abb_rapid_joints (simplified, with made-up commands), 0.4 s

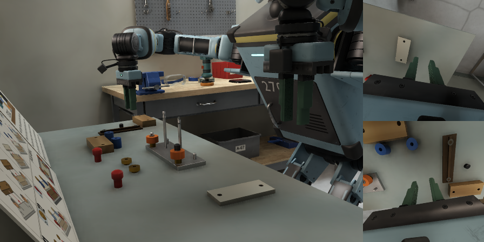R joints 134 55 -101 102 98 -89 42, 516 -304 106, 0 0 -100, 8 -100 0, 30. L joints 141 71 -95 114 -78 100 44, 442 368 168, 0 0 -100, 0 100 0, 27. Torso joints 359. Base. Camera 864 785 290, -43 -88 -21, -89 45 -5
T_ROB_R: MoveAbsJ [134.2,54.7,-100.7,102.0,98.0,-88.9,42.1], v10, fine, tool0;
T_ROB_R: g_MoveTo 29.7;
T_ROB_L: MoveAbsJ [140.8,70.6,-95.1,113.7,-78.3,100.1,43.6], v10, fine, tool0;
T_ROB_L: g_MoveTo 26.9;
Set_torso [359.3];
Set_base [0.0,0.0,0.0];

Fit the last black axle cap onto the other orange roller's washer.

T_ROB_R: MoveAbsJ [132.5,63.9,-102.7,97.7,95.1,-87.8,31.5], v300, fine, tool0;
T_ROB_L: MoveAbsJ [140.6,70.6,-95.2,113.8,-78.4,100.0,43.6], v10, fine, tool0;
Set_torso [360.6];
